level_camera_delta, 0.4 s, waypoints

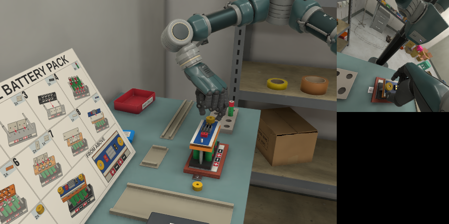R 114 405 823, 0 100 1, 79 0 -61, 20, tips 15 23 124, 15 72 126, 6 43 72, -10 40 62, -22 40 57. Base. Camera 517, 0 44 90, 100 0 0

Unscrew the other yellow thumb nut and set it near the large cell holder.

R501500500500607501501t500500500i500499500m500500502r500500503l501499503 B500500500
